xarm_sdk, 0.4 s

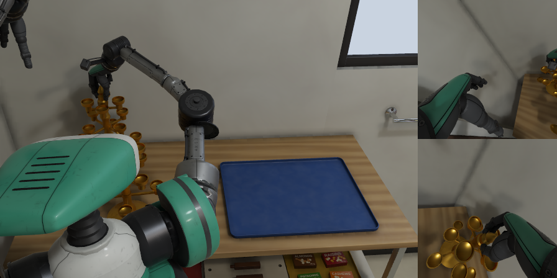R 695 -252 297, -1 -1 -100, 97 24 -1, 21, tips 14 32 124, 23 68 125, 6 68 125, -10 40 63, -21 39 57. L 479 -4 586, 11 3 -99, -95 -28 -12, 96, tips 15 12 123, 21 -106 124, 4 -106 125, -13 -107 122, -28 -104 102. Base. Camera -484 89 967, 68 -44 -58, -54 -84 1
right.set_servo_cartesian([695.4, -252.1, 297.3, -179.4, 0.4, 104.0])
right.set_gripper_position(185)
right.move_thumb(13.5, 32.0, 123.5)
right.move_index(23.4, 67.5, 125.2)
right.move_middle(6.0, 68.2, 125.1)
right.move_ring(-9.6, 39.9, 63.1)
right.move_little(-20.8, 39.1, 56.7)
left.set_servo_cartesian([478.6, -4.2, 586.2, -173.3, 0.1, -73.4])
left.set_gripper_position(850)
left.move_thumb(15.1, 12.0, 123.1)
left.move_index(21.1, -105.7, 124.2)
left.move_middle(4.0, -106.2, 125.3)
left.move_ring(-12.5, -106.9, 121.6)
left.move_little(-28.1, -104.4, 102.2)
base.move(0.0, 0.0, 0.0)

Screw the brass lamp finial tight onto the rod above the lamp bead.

right.set_servo_cartesian([695.4, -250.0, 297.3, -180.2, 0.8, 54.0])
right.set_gripper_position(43)
right.move_thumb(17.7, 44.8, 120.1)
right.move_index(22.5, 61.9, 123.1)
right.move_middle(6.1, 59.5, 122.0)
right.move_ring(-9.6, 40.1, 58.4)
right.move_little(-20.9, 39.6, 53.5)
left.set_servo_cartesian([478.1, -3.9, 586.4, -173.3, 0.0, -73.4])
base.move(0.2, 0.0, 0.0)
